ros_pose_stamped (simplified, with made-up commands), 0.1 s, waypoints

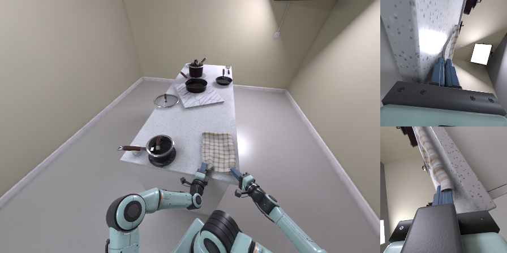R 58 -494 924, 88 -38 -30, -27 14 -95, 3. L 206 -408 918, 38 -90 -21, 7 -20 98, 7. Camera 10 -61 1623, 48 -54 -69, -75 -67 0
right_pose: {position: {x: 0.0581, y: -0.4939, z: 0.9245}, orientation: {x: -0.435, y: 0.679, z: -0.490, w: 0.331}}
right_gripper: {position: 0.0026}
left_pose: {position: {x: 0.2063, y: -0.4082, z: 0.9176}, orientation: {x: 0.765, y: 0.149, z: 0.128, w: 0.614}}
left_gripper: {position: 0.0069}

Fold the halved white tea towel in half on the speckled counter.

right_pose: {position: {x: 0.0577, y: -0.4936, z: 0.9209}, orientation: {x: -0.436, y: 0.679, z: -0.490, w: 0.330}}
right_gripper: {position: 0.0000}
left_pose: {position: {x: 0.2070, y: -0.4076, z: 0.9157}, orientation: {x: 0.766, y: 0.147, z: 0.132, w: 0.611}}
left_gripper: {position: 0.0000}
